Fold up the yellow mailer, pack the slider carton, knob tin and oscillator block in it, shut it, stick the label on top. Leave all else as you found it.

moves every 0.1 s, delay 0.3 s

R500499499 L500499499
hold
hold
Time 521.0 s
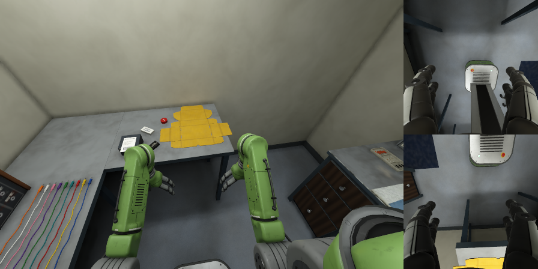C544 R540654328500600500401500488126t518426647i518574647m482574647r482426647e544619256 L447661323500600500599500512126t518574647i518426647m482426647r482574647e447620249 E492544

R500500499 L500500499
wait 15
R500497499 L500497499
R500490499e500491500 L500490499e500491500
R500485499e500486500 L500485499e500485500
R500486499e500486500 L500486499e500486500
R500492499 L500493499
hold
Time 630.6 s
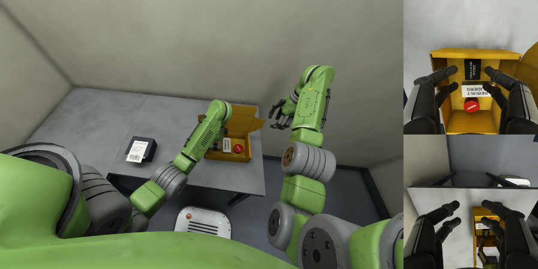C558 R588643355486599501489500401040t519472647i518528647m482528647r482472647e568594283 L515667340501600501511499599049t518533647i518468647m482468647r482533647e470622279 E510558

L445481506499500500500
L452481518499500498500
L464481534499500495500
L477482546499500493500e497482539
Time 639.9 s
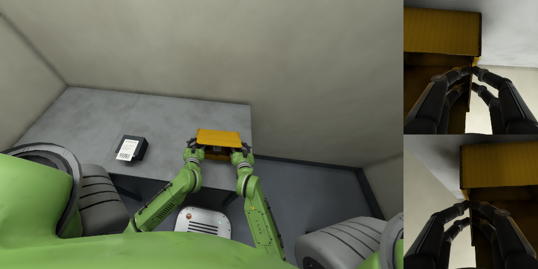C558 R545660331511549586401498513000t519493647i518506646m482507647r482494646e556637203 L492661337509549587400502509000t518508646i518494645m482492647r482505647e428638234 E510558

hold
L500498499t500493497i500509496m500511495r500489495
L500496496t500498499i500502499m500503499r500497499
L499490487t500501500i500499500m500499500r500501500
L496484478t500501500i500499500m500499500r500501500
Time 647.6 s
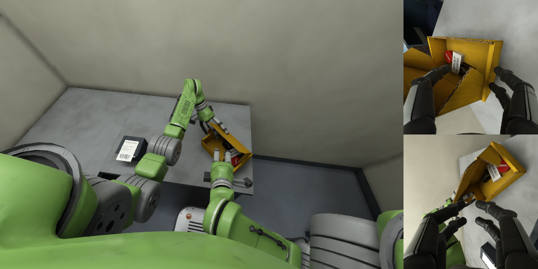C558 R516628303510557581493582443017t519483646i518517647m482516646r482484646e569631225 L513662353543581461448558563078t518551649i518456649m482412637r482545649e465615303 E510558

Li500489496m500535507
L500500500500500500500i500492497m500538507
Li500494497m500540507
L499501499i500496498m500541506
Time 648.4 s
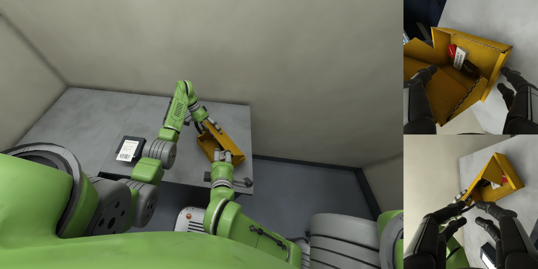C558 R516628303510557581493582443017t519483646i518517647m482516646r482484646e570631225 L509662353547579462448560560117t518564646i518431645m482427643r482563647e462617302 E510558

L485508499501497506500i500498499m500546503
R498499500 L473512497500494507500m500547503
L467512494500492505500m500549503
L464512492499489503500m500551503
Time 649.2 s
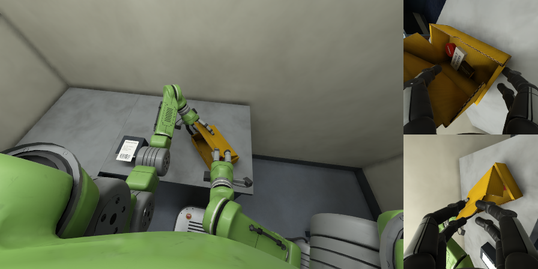C558 R516628303510557581493582443017t519483646i518517647m482516646r482484646e569631225 L498664352551580467442560555111t518565646i518438647m482427644r482563647e455621295 E510558

L474512488497487502500t502493502
L477512488496487502500i500492497m500553503
L480511488496488501500t502491502i500491497
L483511489495490501500t502490502
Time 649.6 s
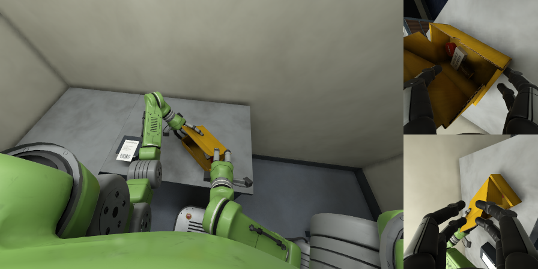C558 R516628303510557581493582443017t519483646i518517647m482516646r482484646e569631225 L484665348558578477434562542113t518567645i518439647m482426644r482563647e449625286 E510558

L490511493495494501500t502490502i500490496
L495510496t502489502
L498509497494498502500t503489502
hold
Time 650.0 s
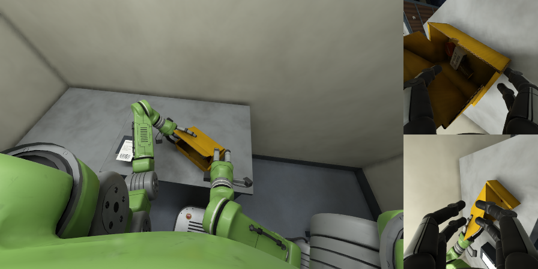C558 R516628303510557581493582443017t519483646i518517647m482516646r482484646e569631225 L474666344563577489428563531113t518567646i518438647m482425643r482563647e447629277 E510558

Lt503489503
L498509497i500491497
Lt503488503
R498500500 Lt503487503
R497500501 Lt503486502i500491496
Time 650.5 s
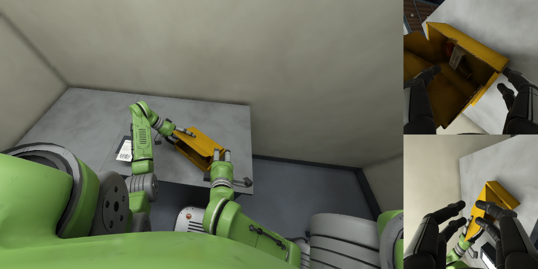C558 R516628303510557581493582443017t519483646i518517647m482516646r482484646e569631225 L473666344562577490428562530113t518566646i518437647m482424643r482563647e447629276 E510558

R497500501
Lt503485502
Li500492497
Lt503485502
R500501503496503503500t500495500i500506500m500506500r500494500 L499506497495498501500
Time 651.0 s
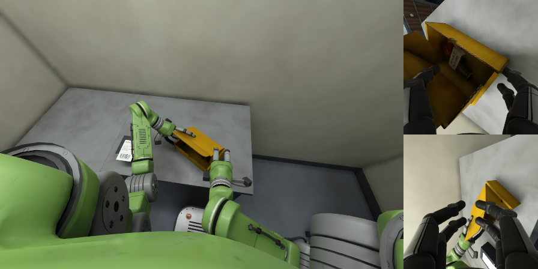C558 R515628303510557581493582443017t519483646i518517647m482516646r482484646e568632225 L473666344562578490428562530113t518564646i518436646m482423642r482563647e447629276 E510558

R503503510487509510500t500489500i500511500m500512500r500488500 L499502499498499502500i500493497
R505504516481514516500t500484500i500516500m500517500r500483500 L498499500500500502500t503485502
R506503518479516518500t500482500i500518500m500518500r500481500 L497498501501500500500i500494497
R507504518479516518500t500482500i500519500m500519500r500481500 L498499501500499499500
R507504518480516517500t500482500i500519500m500519500r500481500 L500500500499499500500t499484502
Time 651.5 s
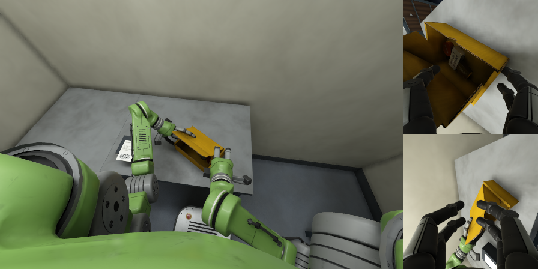C558 R516629305511565575483576437026t519479646i518521647m482521646r482480646e563632225 L473666344562578491427561532113t520564646i518435646m482424643r482563647e447630275 E510558

R508505519480516517500t500482500i500519499m500519500r500481500 Lt498484502
R508507520480515518500t500482500i500519499m500519500r500481500
R506509521480516518500t500485500i500516500m500516500r500485500 Lt498484502
R505512523480516518500i500510500
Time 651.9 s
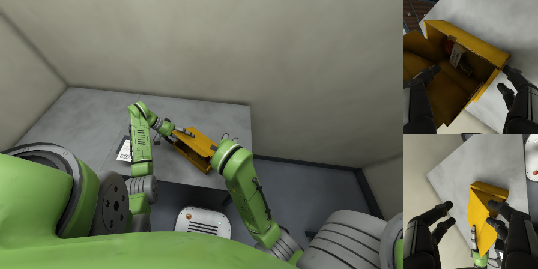C558 R519632313505587549449544426070t519457646i518542647m482542647r482458647e549627234 L473665344563578494428561534112t522565646i518436646m482427644r482563647e448630274 E510558

R503515527480516518500e501478532 Le500501502
R501519530480516518500 Lt498483502
R499522533480516517500
R498525535480516517500 Lt497483502
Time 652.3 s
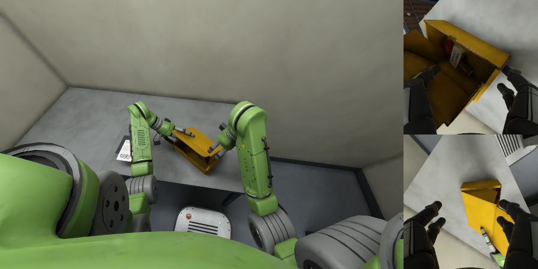C558 R521636322487597520425504434109t519437647i518562647m482562647r482438647e545619248 L473665344563578494428561534112t521564646i518436646m482427644r482563647e448630274 E510558

R497526535481515517500 Li500493498
R495527532482515516500
R492527525485513514500
R488526514490510510500
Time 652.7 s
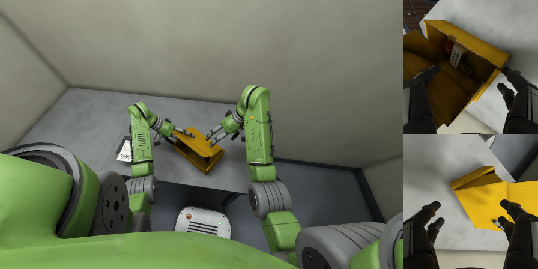C558 R521644334466594498416469455111t519436646i518563647m482564647r482437647e547617267 L473666344563578494428561534111t520564646i518436646m482427644r482563647e448631274 E510558

R488521505494506506500
R493511500498503503500 Li500496498
Lt500483502
Li500496498
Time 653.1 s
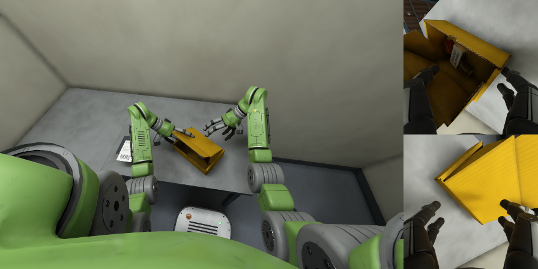C558 R517655346444581484421441484111t519436646i518563647m482564647r482437647e550623281 L473666344563578494428561534113t518563646i518435646m482428644r482563647e447631273 E510558

hold
hold
hold
R501501499 Li500496498
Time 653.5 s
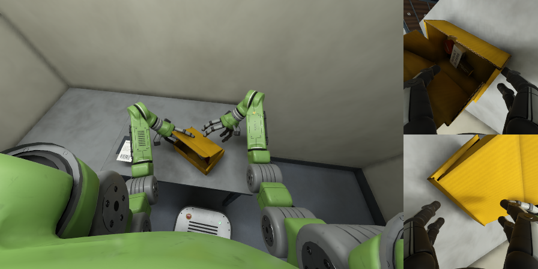C558 R515659347439578483423438489111t519436646i518563647m482564647r482437647e550625282 L473666344563578494428561534111t518563646i518436647m482428645r482563647e448631273 E510558

hold
R501500499
Lt500482502
hold
R499500498 Li500494498
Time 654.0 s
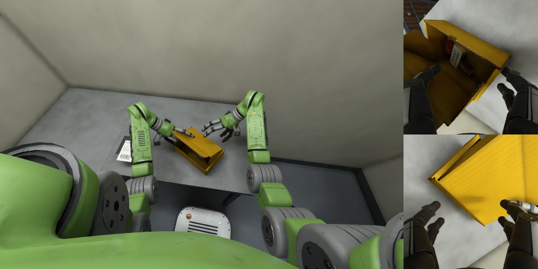C558 R515660347440578483423438489111t519436646i518563647m482564647r482437647e550625282 L473666344563578494428561534110t518563646i518437647m482428645r482563647e448631273 E510558

R494506496
R488512493
R487512491500500499500
R489507491501500498500
R494503494 Lt501482503
